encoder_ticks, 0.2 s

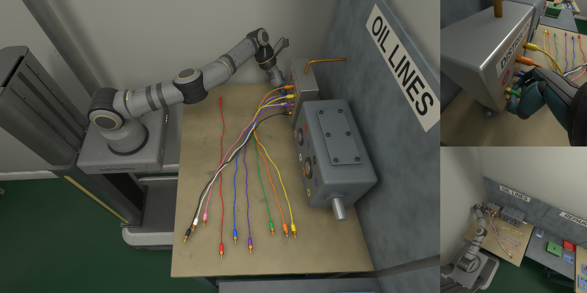R joints -1 81 77 52 69 -89 -20, 648 201 90, 56 22 -80, -2 -96 -28, 3, tips 11 29 89, 15 52 93, 5 38 53. Torso joints 571. Base. Camera 430 -517 810, -5 54 -84, 100 -1 -7
2034,2965,2924,2642,2837,1031,1823,3,11,29,89,15,52,93,5,38,53,571,0,0,2048

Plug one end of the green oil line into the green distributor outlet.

2088,2948,2957,2740,2827,1001,1845,6,11,26,89,15,54,92,5,38,53,570,0,0,2048
